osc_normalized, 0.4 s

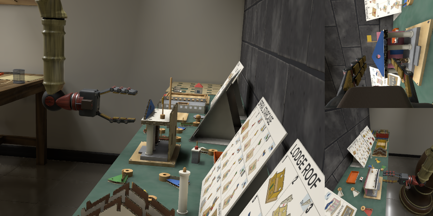R 634 70 167, 94 -34 -2, -2 1 -100, 84. Camera 420 -1356 441, 22 96 -19, 98 -21 4

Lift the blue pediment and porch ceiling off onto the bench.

[0.185, -0.074, -0.021, 0.000, 0.000, 0.000, -0.28]
